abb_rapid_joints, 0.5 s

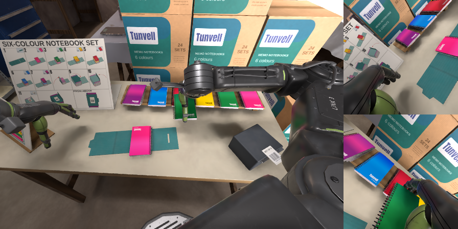R joints 82 61 -81 132 50 -96 92, 432 -249 918, 2 0 -100, 91 -42 2, 96, tips 15 -23 117, 22 117 117, 4 118 119, -12 117 116, -28 108 100. L joints 85 54 -81 107 83 -57 10, 501 157 927, 1 -2 -100, -71 70 -2, 96, tips 15 12 123, 21 -106 124, 4 -106 125, -13 -107 122, -28 -104 102. Torso joints 355. Base. Camera 92 -35 1321, 59 -29 -75, -44 -90 0
T_ROB_R: MoveAbsJ [81.9,61.1,-81.2,132.2,49.9,-96.1,92.0], vmax, fine, tool0;
T_ROB_R: g_MoveTo 96.0;
T_ROB_R: Set_thumb [14.6,-23.3,117.0];
T_ROB_R: Set_index [21.6,117.4,117.4];
T_ROB_R: Set_middle [4.5,117.9,119.0];
T_ROB_R: Set_ring [-12.2,117.5,115.9];
T_ROB_R: Set_little [-28.1,107.9,99.7];
T_ROB_L: MoveAbsJ [84.6,54.2,-81.5,107.3,82.5,-57.0,9.5], vmax, fine, tool0;
T_ROB_L: g_MoveTo 96.0;
T_ROB_L: Set_thumb [15.1,12.0,123.1];
T_ROB_L: Set_index [21.1,-105.7,124.2];
T_ROB_L: Set_middle [4.0,-106.2,125.3];
T_ROB_L: Set_ring [-12.5,-106.9,121.5];
T_ROB_L: Set_little [-28.1,-104.4,102.2];
Set_torso [354.7];
Set_base [0.0,0.0,0.0];

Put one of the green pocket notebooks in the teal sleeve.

T_ROB_R: MoveAbsJ [89.5,32.3,-90.0,125.6,54.2,-104.5,110.0], vmax, fine, tool0;
T_ROB_R: Set_thumb [11.2,-19.4,118.0];
T_ROB_R: Set_index [21.4,105.9,122.1];
T_ROB_R: Set_middle [4.0,110.9,120.9];
T_ROB_R: Set_ring [-12.4,111.5,118.2];
T_ROB_L: MoveAbsJ [84.7,54.3,-81.4,107.4,82.6,-57.1,9.6], vmax, fine, tool0;
Set_torso [353.5];
Set_base [0.1,0.2,0.0];
